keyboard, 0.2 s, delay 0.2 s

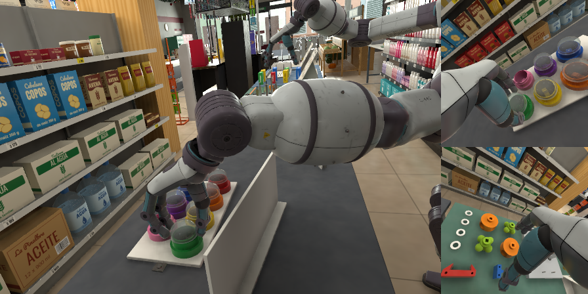R 266 130 1364, 0 100 0, -81 0 59, 119, tips 21 -14 152, 30 130 154, 6 130 155. L -118 342 480, 0 100 0, 96 0 -28, 50, tips 22 -22 153, 30 -93 154, 6 -93 155. Base. Camera 402, -4 35 94, 99 12 0

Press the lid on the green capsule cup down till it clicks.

L> f5 x18 thumb 2 -22 -5 index -1 11 -3 middle 1 7 -2
